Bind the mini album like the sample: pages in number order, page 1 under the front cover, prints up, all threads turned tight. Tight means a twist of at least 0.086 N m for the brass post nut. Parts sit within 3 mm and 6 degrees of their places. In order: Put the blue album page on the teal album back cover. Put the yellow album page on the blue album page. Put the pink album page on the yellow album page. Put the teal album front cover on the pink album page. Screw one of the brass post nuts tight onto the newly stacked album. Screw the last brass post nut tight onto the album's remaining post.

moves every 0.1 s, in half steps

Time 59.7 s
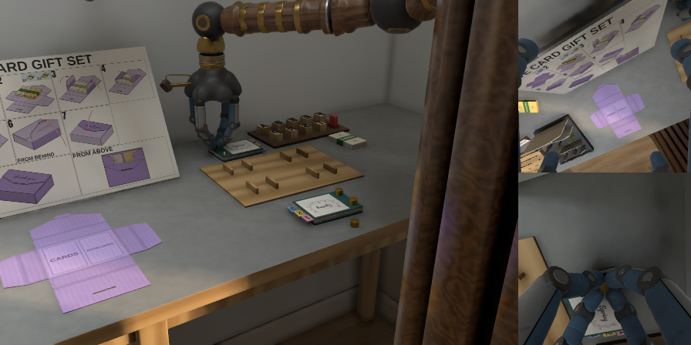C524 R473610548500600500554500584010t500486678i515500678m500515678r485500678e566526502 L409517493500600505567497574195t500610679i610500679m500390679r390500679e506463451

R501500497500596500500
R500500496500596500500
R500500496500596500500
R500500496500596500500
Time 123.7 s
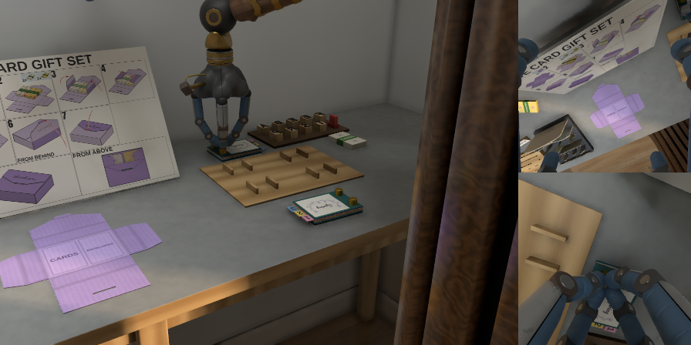C524 R478606539500600500480500598005t500489680i513500680m500513680r488501680e572500510 L409517493500600505567497574195t500610679i610500679m500390679r390500679e506463451

R501506497500410500500i494500500m500494500
R499508498500444500500i493500499m500493499
R499510498500490500500t500507497i493500496m499492496r509499495
R501508497500538500500t500510495i489500493m499488493r514499493
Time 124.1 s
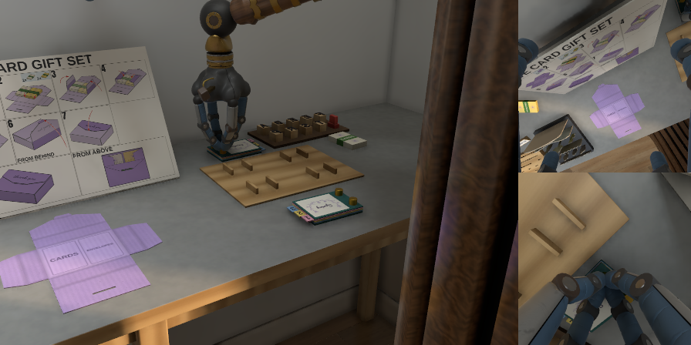C524 R478608539500600500453500588002t500490681i512500681m500512681r489501681e572501509 L410517493500600505567497574195t500610679i610500679m500390679r390500679e506463451

R501510497500576500500t500522487i473500481m500473481r530499480
R499510498502594499500t500520488i474500483r528499482
R499510498502598499500t500520488i474500483r529499481
R499510498501598502500t500520487i473500482m499473482r530499480
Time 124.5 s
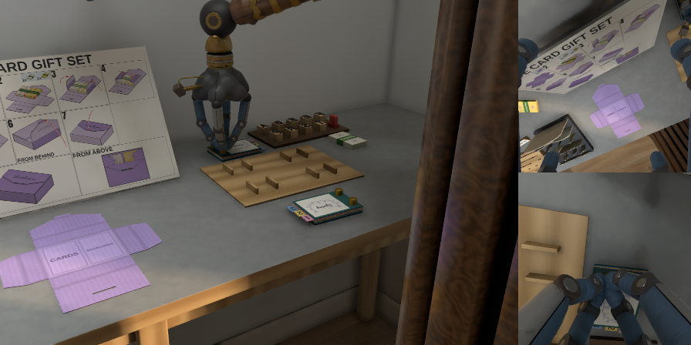C524 R478608539500600500519500598000t500492680i511501680m501510680r490501681e571501509 L410517493500600505567497574195t500610679i610500679m500390679r390500679e506463451

R500510500501598502500t500521487i472499481m499472481r531499479
R500510500500600500500t500522486i471499480m499471480r532499478
R500510500502600499500i470499479m499470479r533499477
R500510500502598499500t500523485i469499478m499469478r534499476
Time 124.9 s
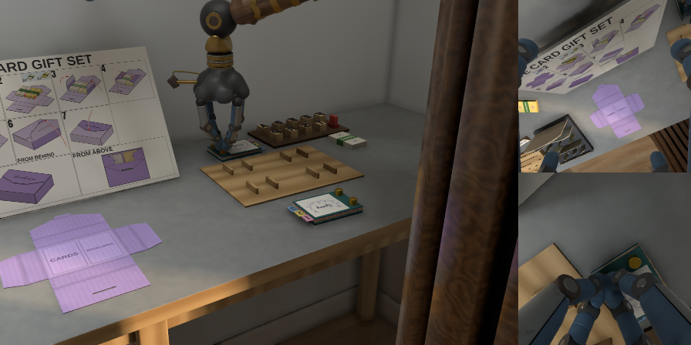C524 R478608539500600500580500560000t500492680i511501679m501510680r490501681e571501509 L410517493500600505567497574195t500610679i610500679m500390679r390500679e506464451

R500510500503598501500i468499477m499468477r535499475
R500510500503598501500t500524484i467499476m499467476r536499474
R500510500500598500500t500525483i466499475m499466475r537498473
R500510500500598500500i465499474m499465474r537498472
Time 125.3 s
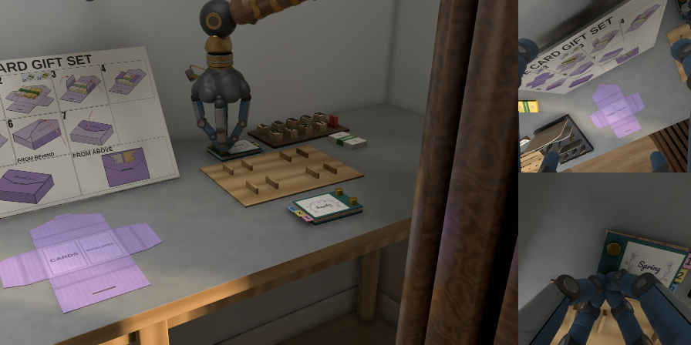C524 R478608539500600500600500491000t500492680i510501679m501510680r490502680e571500509 L410517493500600505567497574195t500610679i610500679m500390679r390500679e506464451

R500510500502600499500t500526482i464499473m499464473r538498471
R502510499502600499500t500527481i463499472m499463471r539498469
R502510499501598502500i463499470m499462470r540498468
R502510499501598502500t500528480i462499470m499461469r541498467
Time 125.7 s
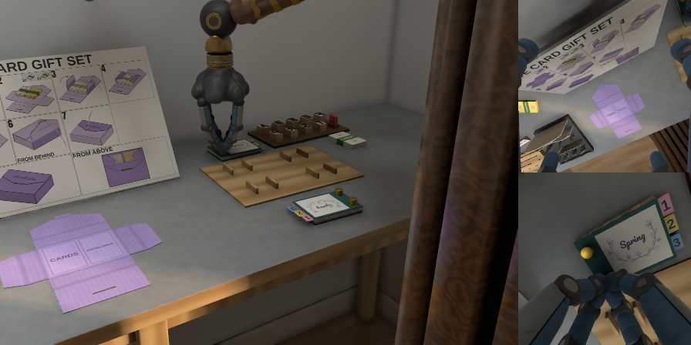C524 R478608539500600500568500427000t500493679i510501679m501510680r491502680e571499509 L409517493500600505567497574195t500610679i610500679m500390679r390500679e506464451

R502510499502598499500t500529479i461499468m499461468r542498466
R502510499502598499500i460499468m499460467r543498465
R502510499500598500500t500530478i459499467m499459466r543498464
R502510499500600500500t500531477i458499465m499458465r544498463
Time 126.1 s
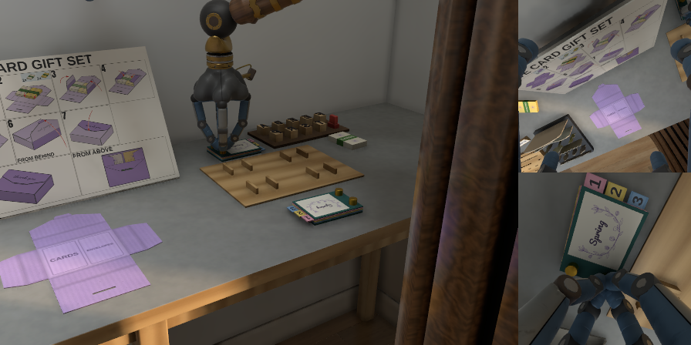C524 R478608539500600500502500400000t500493679i510501679m501510680r491502680e571498509 L409517493500600505567497574195t500610679i610500679m500390679r390500679e506463451

R502510499500600500500m499458464r544498462e495516496
R502510499500598500500
R503510498500598500500
R503510498500598500500
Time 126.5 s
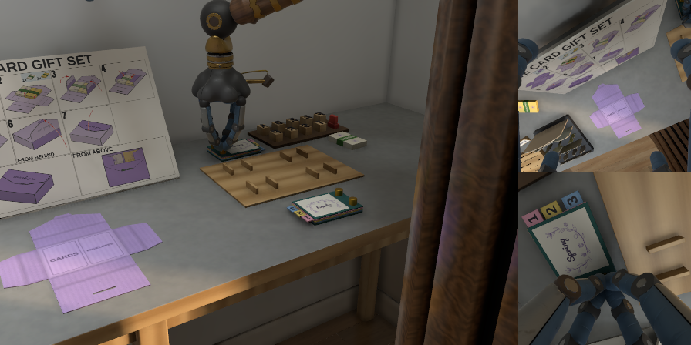C524 R478608539500600500435500424000t500493679i510501679m501510679r491502680e571498509 L410517493500600505567497574195t500610679i610500679m500390679r390500679e506463451

R502510499500598500500
R502510499499598498500
R501510497499600498500
R502510496500588500500
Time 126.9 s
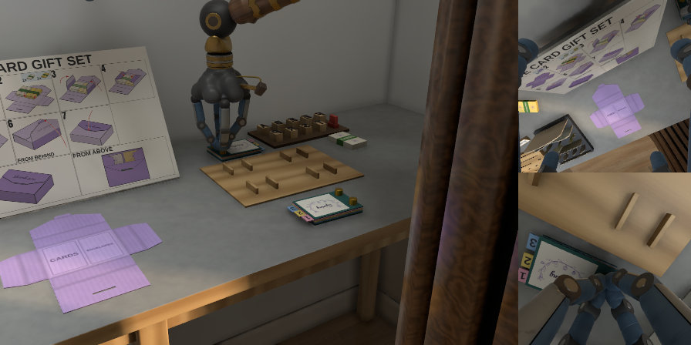C524 R478608539500600500401500486000t500493679i510501679m501510679r491502680e570497509 L410517493500600505567497574195t500610679i610500679m500390679r390500679e506463451

R502510496500550500500
hold
hold
R502502496500500500500m499458465
